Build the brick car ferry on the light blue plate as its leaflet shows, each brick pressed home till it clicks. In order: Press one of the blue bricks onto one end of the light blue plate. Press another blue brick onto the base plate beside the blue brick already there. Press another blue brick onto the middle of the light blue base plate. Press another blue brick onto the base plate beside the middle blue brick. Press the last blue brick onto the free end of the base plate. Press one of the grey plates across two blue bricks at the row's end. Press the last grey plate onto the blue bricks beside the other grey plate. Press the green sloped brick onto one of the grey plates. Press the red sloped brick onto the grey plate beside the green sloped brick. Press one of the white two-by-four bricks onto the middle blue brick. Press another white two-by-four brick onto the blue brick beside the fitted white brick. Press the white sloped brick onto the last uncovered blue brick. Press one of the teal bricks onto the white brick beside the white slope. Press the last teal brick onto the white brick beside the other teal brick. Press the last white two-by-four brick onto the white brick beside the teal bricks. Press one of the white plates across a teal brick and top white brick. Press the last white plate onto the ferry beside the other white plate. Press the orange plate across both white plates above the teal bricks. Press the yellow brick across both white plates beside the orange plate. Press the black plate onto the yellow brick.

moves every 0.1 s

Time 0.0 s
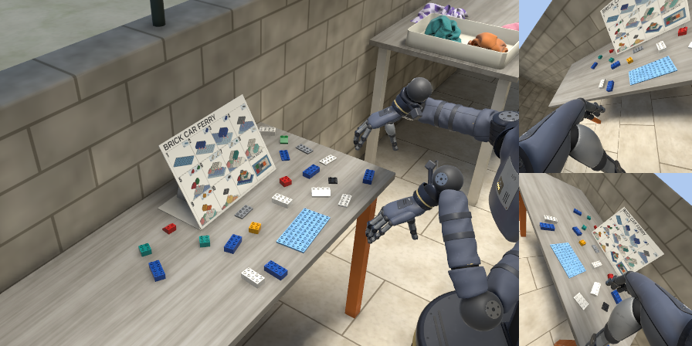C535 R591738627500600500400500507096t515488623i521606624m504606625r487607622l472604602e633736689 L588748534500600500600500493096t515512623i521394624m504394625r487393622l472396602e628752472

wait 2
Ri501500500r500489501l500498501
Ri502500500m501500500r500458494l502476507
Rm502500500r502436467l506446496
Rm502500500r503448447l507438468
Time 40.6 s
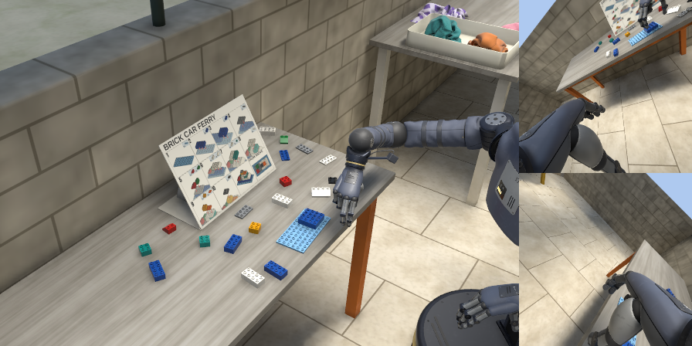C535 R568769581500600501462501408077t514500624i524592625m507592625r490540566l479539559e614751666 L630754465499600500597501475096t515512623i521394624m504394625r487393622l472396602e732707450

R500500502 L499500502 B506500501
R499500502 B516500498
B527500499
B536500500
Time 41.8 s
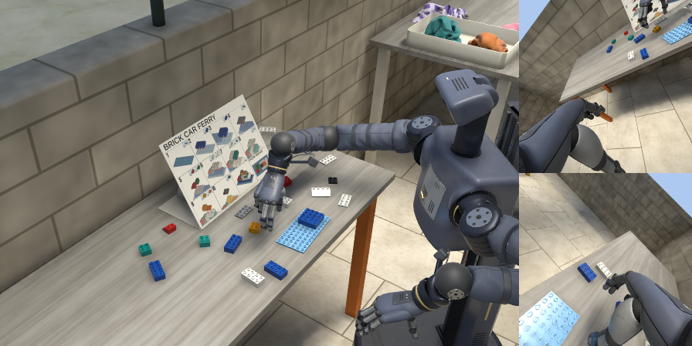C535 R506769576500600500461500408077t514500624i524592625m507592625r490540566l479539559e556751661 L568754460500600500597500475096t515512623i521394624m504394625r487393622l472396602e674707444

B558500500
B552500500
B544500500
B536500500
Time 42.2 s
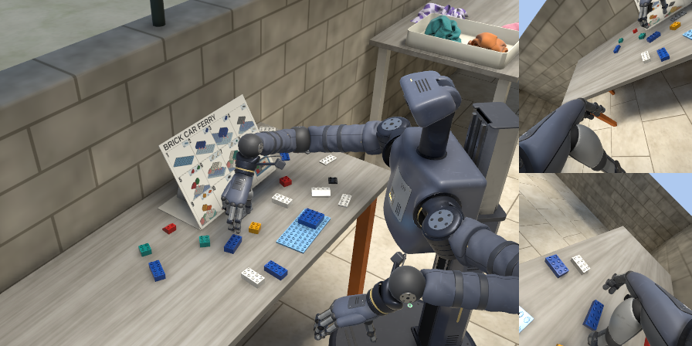C535 R484769574500600500461501408077t514500624i524592625m507592625r490540566l479539559e533751659 L546754458500600500597500475096t515512623i521394624m504394625r487393622l472396602e651707441

B527500500
B516500500
hold
hold
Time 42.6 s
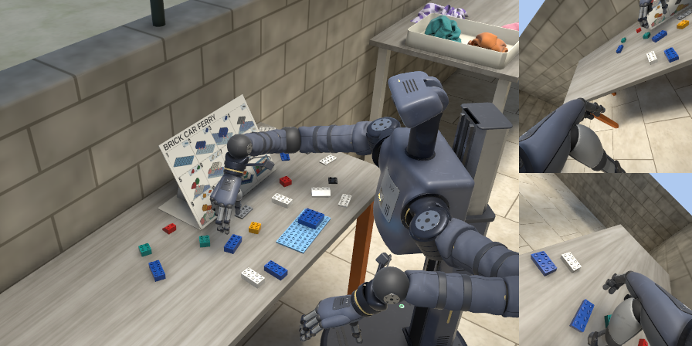C535 R479769573500600500461501408077t514500624i524592625m507592625r490540566l479539559e525751658 L541754457500600500597500475096t515512623i521394624m504394625r487393622l472396602e643707441

hold
hold
R499501500
hold
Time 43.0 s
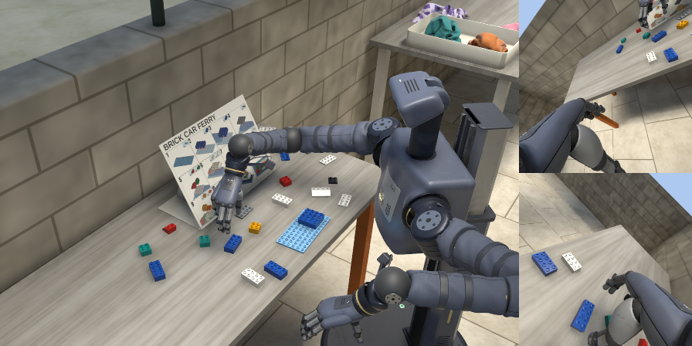C535 R479769573500600500461500408077t514500624i524592625m507592625r490540566l479539559e525751658 L541754457500600500597500475096t515512623i521394624m504394625r487393622l472396602e643707441

hold
R501509500t501499500i500502500m500502500
R500518499
R500518499m500502500
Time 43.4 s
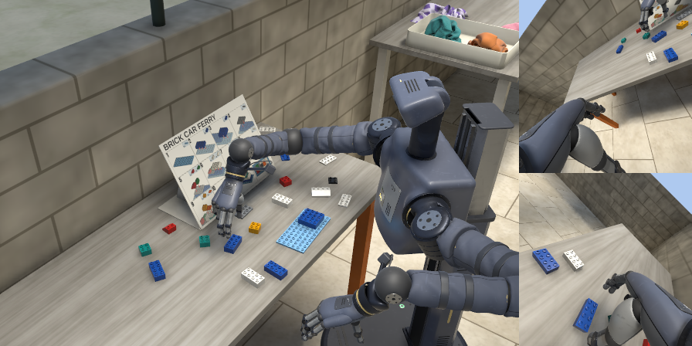C535 R479774573500600500461501408079t515500624i524594625m507594625r490540566l479539559e526753658 L541754457500600500597500475096t515512623i521394624m504394625r487393622l472396602e643707441

R500513499t500499500
R501507500
hold
R500500500
hold
R500501500
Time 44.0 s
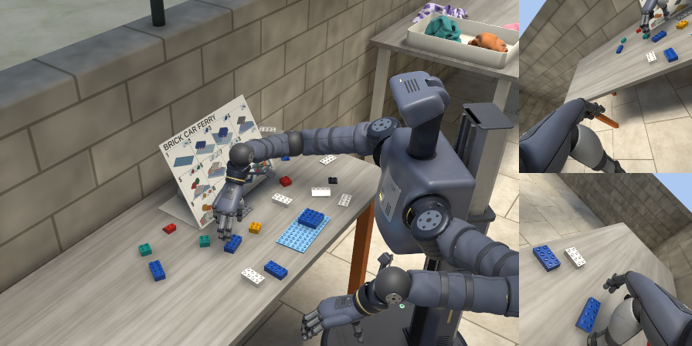C535 R479776573500600500461500408080t515499624i524594625m507594625r490540566l479539559e527755658 L541754457500600500597500475096t515512623i521394624m504394625r487393622l472396602e643707441

R499508500
R499517500499500501500
R499523500
R500525500
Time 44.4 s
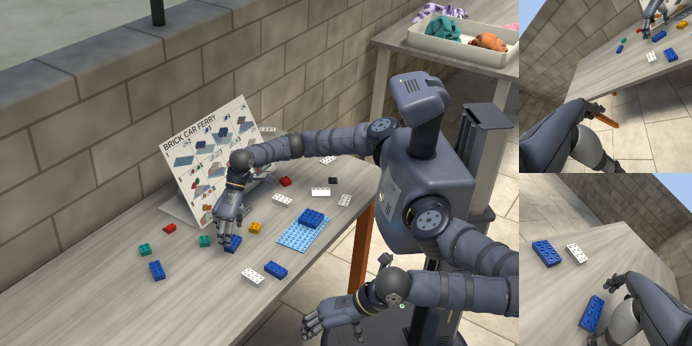C535 R479783573499600500461499408080t515499624i524594625m507594625r490540566l479539559e528758659 L541754457500600500597500475096t515512623i521394624m504394625r487393622l472396602e643707441

R500521500500501500500
R500514500
R500506500500500500500
hold
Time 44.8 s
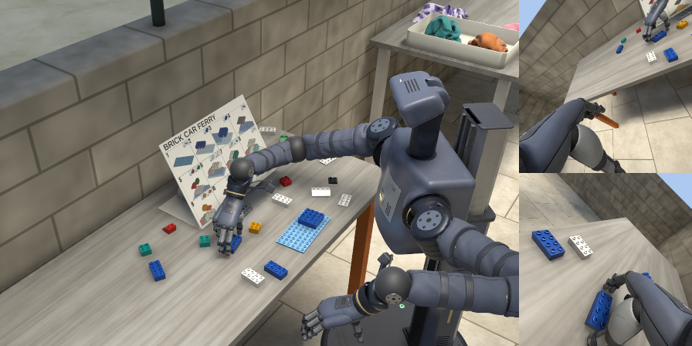C535 R479789573500600500461500408080t515499624i524594625m507594625r490540566l479539559e530761659 L541754457500600500597500475096t515512623i521394624m504394625r487393622l472396602e643707441

R500500500
hold
Rt500506500i500495500m500496500
Rt500514500i500488500m500488500
Ri500488500m500488500
Rt500513500i500488500m500488500
